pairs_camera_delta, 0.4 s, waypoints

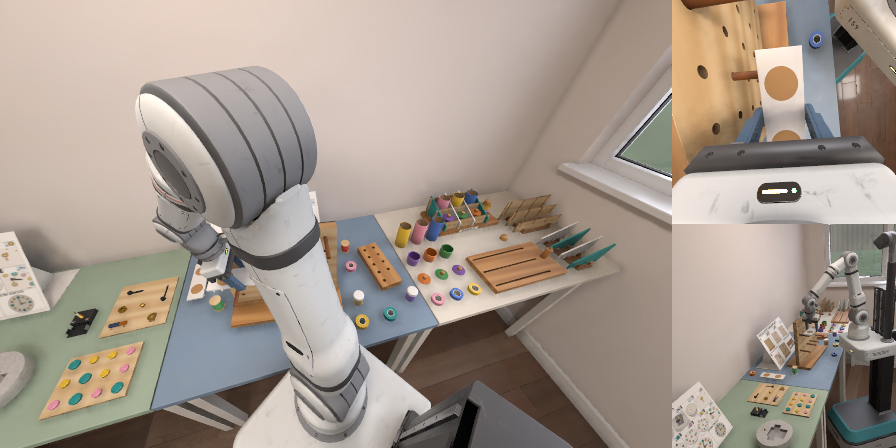R -257 141 611, 25 65 71, 15 70 -70, 57. Base. Head -51 42. Camera 790, 0 -74 -67

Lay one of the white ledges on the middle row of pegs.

position x=-2 y=+2 z=+13 rotation rx=+0.2 ry=-0.1 rz=+0.0 grip=-10
